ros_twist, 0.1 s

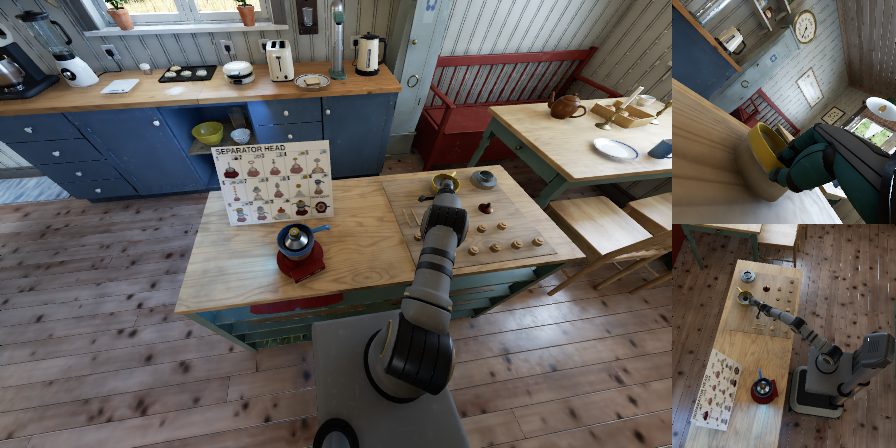R 640 -407 54, 42 -33 -85, 67 -53 53, 0, tips 12 33 104, 18 44 105, 4 46 105. Base. Head -8 52. Camera 14 147 725, 61 -9 -79, -15 -99 0

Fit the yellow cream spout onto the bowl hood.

twist: {linear: {x: 0.000, y: 0.000, z: 0.000}, angular: {x: 0.00, y: 0.00, z: 0.00}}
gripper: {position: 0.000}
thumb: {thumb_x: 0.000, thumb_y: 0.000, thumb_z: 0.000}
index: {index_x: 0.000, index_y: 0.000, index_z: 0.000}
middle: {middle_x: 0.000, middle_y: 0.000, middle_z: 0.000}
cmd_vel: {linear: {x: 0.000, y: 0.000}, angular: {z: 0.00}}
head: {pan: 0.00, tilt: 0.00}
